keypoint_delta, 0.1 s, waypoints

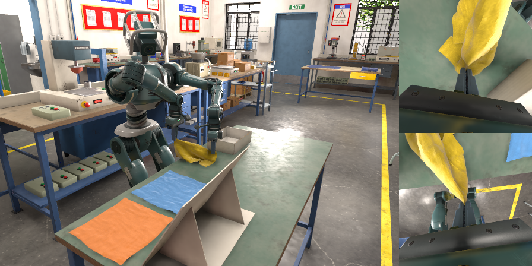R -127 504 1340, -6 100 4, -45 1 -89, 2. L 76 562 1302, 0 100 0, 19 0 98, 2. Base. Camera 621, 0 33 94, 100 -1 0

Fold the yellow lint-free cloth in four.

R496494493501500502499500493 L503485506497500505499500495 B500500500
